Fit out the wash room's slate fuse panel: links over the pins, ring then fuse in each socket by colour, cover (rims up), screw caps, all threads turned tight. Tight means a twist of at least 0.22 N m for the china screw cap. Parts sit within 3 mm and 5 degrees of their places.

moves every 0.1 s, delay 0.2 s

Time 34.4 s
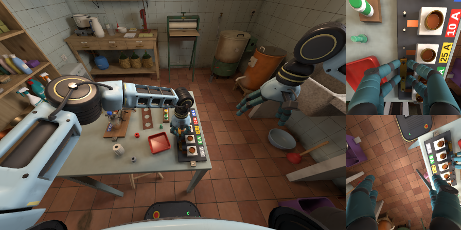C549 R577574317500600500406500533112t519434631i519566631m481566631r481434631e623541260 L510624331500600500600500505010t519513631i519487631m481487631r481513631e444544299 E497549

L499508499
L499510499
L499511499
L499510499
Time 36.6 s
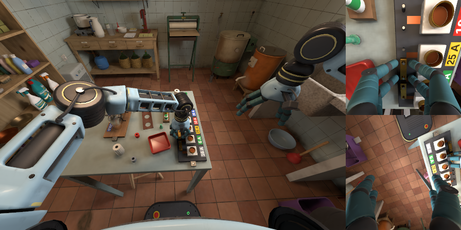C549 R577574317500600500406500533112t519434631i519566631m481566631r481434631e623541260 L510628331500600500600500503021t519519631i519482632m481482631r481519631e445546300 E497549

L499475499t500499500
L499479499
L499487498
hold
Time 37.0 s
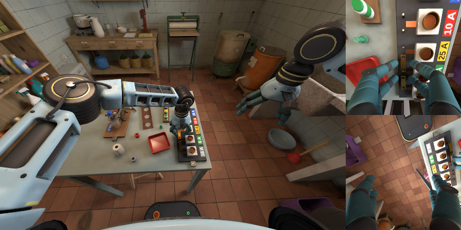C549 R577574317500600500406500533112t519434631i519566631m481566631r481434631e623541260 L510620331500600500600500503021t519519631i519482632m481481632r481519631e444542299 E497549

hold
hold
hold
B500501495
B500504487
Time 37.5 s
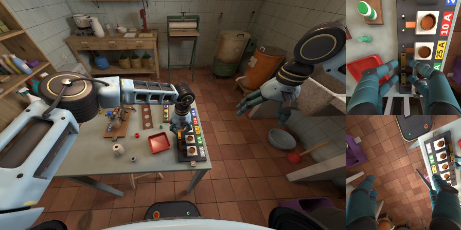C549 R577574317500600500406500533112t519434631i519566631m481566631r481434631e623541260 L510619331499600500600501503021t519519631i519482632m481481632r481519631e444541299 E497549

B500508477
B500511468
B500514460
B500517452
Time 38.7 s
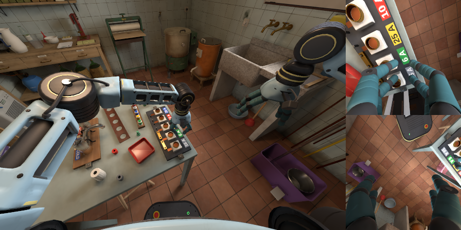C549 R577574317500600500406500533112t519434631i519566631m481566631r481434631e623541260 L510619331499600500600501503021t519519631i519482632m481481632r481519631e443542299 E497549

B501527421
B501526423
B501525426
B501524430
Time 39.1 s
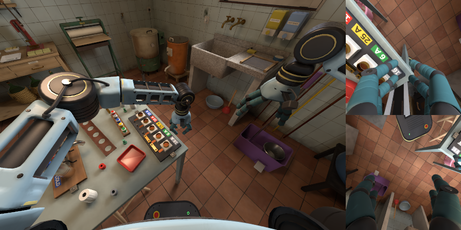C549 R577574317500600500406500533112t519434631i519566631m481566631r481434631e623541260 L510619331499600500600501503021t519519631i519482632m481481632r481519631e444542299 E497549

B501522435
B500520441
B500517448
B500515456
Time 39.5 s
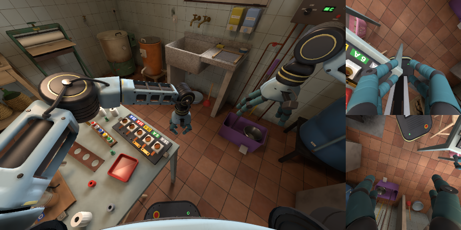C549 R577574317500600500406500533112t519434631i519566631m481566631r481434631e623541263 L510619331499600500600501503021t519519631i519482632m481481632r481519631e443542298 E497549

B500512464
B500509472
B500506482
B500503492
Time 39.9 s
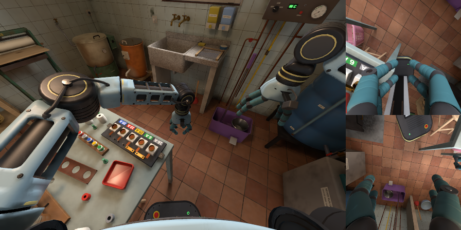C549 R577574317500600500406500533112t519434631i519566631m481566631r481434631e623541260 L510619331499600500600501503021t519519631i519482632m481481632r481519631e444542299 E497549

hold
hold
E504501
E523505
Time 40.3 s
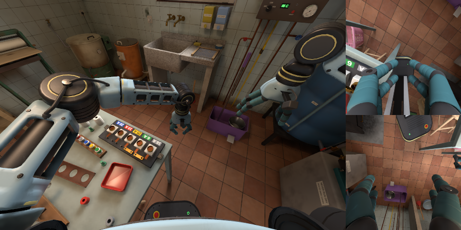C549 R577574317500600500406500533112t519434631i519566631m481566631r481434631e623541260 L510619331499600500600501503021t519519631i519482632m481481632r481519631e444542299 E497549

E554512
E587519
E608523
E611524
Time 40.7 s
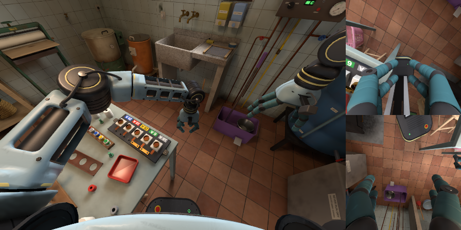C551 R592573302500600500414500550112t519434631i519566631m481566631r481434631e627540238 L528618328499600500599501485021t519519631i519482632m481481632r481519631e457541309 E508551

E595521
E563514
hold
hold
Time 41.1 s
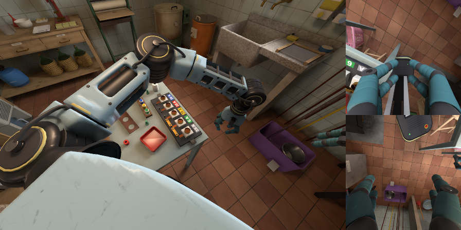C556 R613571259500600500442500582112t519434631i519566631m481566631r481434631e618539187 L566616310499600500584501445021t519519631i519482632m481481632r481519631e494539322 E532556

hold
hold
hold
hold
L493498502500498500500t500503500i500497500m500497500r500503500
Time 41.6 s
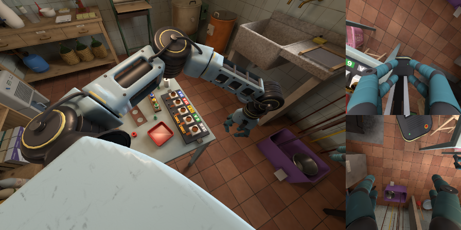C557 R614571255500600500446500584112t519434631i519566631m481566631r481434631e616539182 L570616307499600500581501442021t519519631i519482632m481481632r481519631e498539322 E535557

L486496505500495500500t500515500i500485500m500485500r500515500
L473493509500491500500t500518500i500481500m500482500r500518500
L461491513500487500500
L449488518500483500500i500491499m500492499
L442486521500480500500
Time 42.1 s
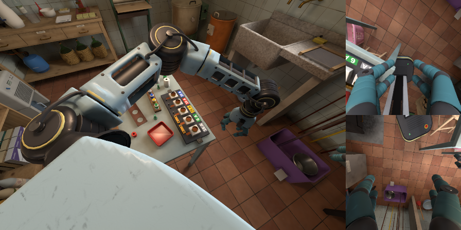C557 R614571255500600500446500584112t519434631i519566631m481566631r481434631e616539182 L562614310500600500586500449053t519535631i519466632m481466632r481534631e491536327 E535557

L437485523500478501500t500501500
L436485523500478501500
L435485523499478501500e436487510
L436484523499478501500e435489505
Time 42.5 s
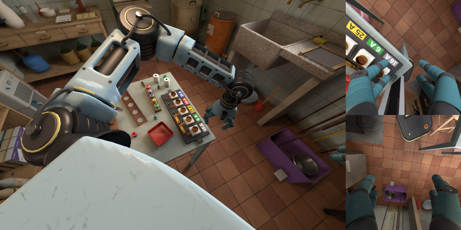C557 R614571254500600500446500584112t519434631i519566631m481566631r481434631e616539181 L542609317500600501596500472059t519537631i519462631m481463631r481537631e471530334 E535557

L436484523499477501500e433493500
L436485524500477501500e432499495
L435485524500477501500e432503489
L435485523500478502500
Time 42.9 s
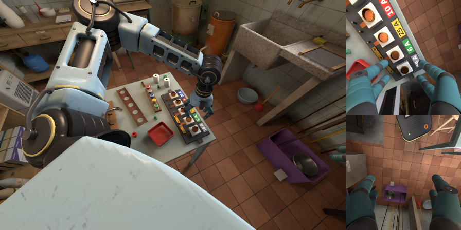C557 R615571254500600500446500584112t519434631i519566631m481566631r481434631e617539181 L523605325501600500600499496059t519537631i519462631m481463631r481537631e446527335 E535557

L436485523500478502500
L437485522500478501500
L436485523500477501500
L436486523499477501500
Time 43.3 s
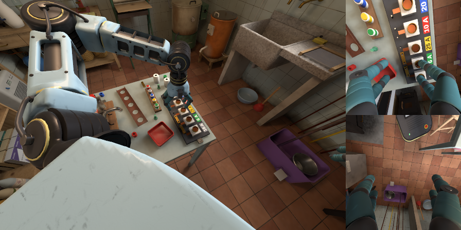C557 R615571254500600500446500584112t519434631i519566631m481566631r481434631e617539181 L501599333501600500597499523059t519537631i519462631m481463631r481537631e422532328 E535557

L435486522500478502500
L435486521500478502500
L435488517500477502500
L434490512500477502500
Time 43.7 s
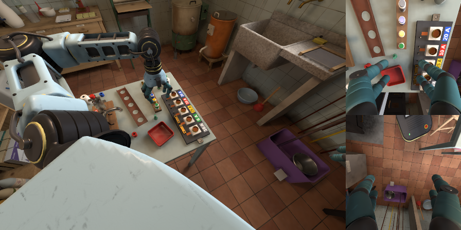C557 R615571255500600500446500584112t519434631i519566631m481566631r481434631e617539181 L479594341501600500588499548059t519537631i519462631m481463631r481537631e404545315 E535557

L433494505500477502500
L431497499500477502500e478525454
L431499495499477501500e478514449
L430499493499477501500e481504449
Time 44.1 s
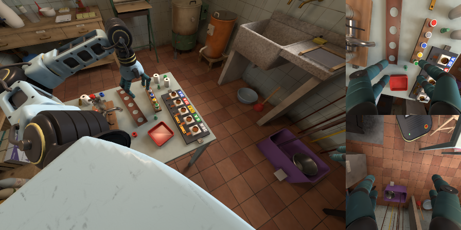C557 R615571255500600500446500584112t519434631i519566631m481566631r481434631e617539182 L456591345501600500571499570059t519537631i519462631m481463631r481537631e395558300 E535557

L430499494500477502500e484494451
L430499496500477502500e487486455
L430499501500477502500e490478462
L431499506500476502500e492471469
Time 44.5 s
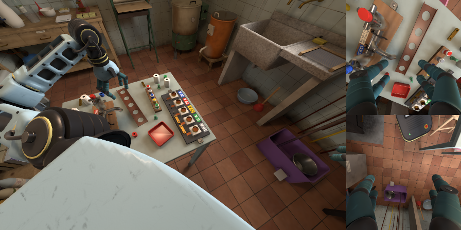C557 R615571255500600500446500584112t519434631i519566631m481566631r481434631e617539182 L432591344501600499549500587059t519537631i519462631m481463631r481537631e389558283 E535557

L431499510500476502500e495467479
Re500500500 L431499513500476501500e498471489
L432499515500477501500e499482498
L433502515501477501500
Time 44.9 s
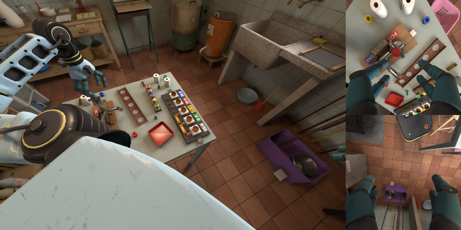C557 R615571255500600500446500584112t519434631i519566631m481566631r481434631e617538182 L408591346501600499522501598059t519537631i519462631m481463631r481537631e387548274 E535557

L436509514501478501500
L439518513501479502500
L443528512500481502500
L447537511500482502500e502505519
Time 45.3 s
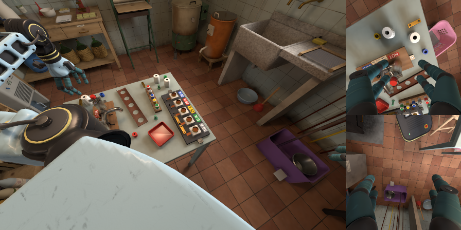C557 R615572255500600500446500584112t519434631i519566631m481566631r481434631e617539182 L385594352502600499495501600059t519537631i519462631m481463631r481537631e387546277 E535557

L450543511501483501500e504509522
Re501504501 L453546510501484501500e505511526
L460544509501486502500e506510528
Re500498499 L468540507501489502500e507509526
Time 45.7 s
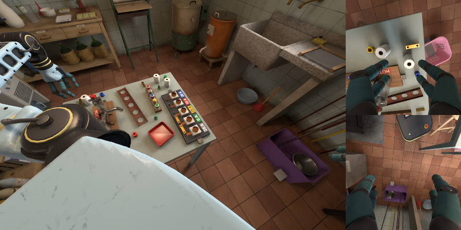C557 R615570255500600500446500584112t519434631i519566631m481566631r481434631e617539182 L367606356502600499473502596059t519537631i519462631m481463631r481537631e388548285 E535557

L479531504501492502500
L487521502
L494511500
hold
